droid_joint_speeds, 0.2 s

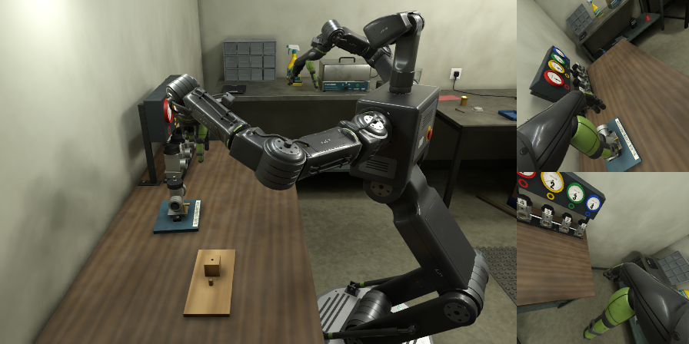R joints 117 49 -78 115 -94 97 -115, 436 -174 302, 0 0 -100, 100 0 0, 96, tips 15 -12 123, 21 106 124, 4 106 125, -13 107 122, -28 104 102. L joints 116 81 -94 87 119 -86 -42, 426 427 227, -1 1 -100, -60 80 1, 69, tips 15 -5 124, 24 -89 126, 6 -89 126, -10 -41 63, -21 -39 58. Torso joints 386. Base. Camera -254 1115 631, 52 -73 -44, -82 -57 -1

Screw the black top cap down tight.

[0.00, 0.00, 0.00, -0.01, 0.00, 0.00, -0.01, 0.00, 0.000, 0.000, 0.000, 0.000, 0.000, 0.000, 0.000, 0.000, 0.000, 0.000, 0.000, 0.000, 0.000, 0.000, 0.000, 0.11, 0.22, 0.15, 0.47, -0.01, -0.12, 0.35, 0.28, 0.000, 0.000, 0.000, 0.000, 0.000, 0.000, 0.000, 0.000, 0.000, 0.000, 0.001, 0.006, 0.000, 0.000, 0.006, 0.000, 0.000, 0.000, 0.00]
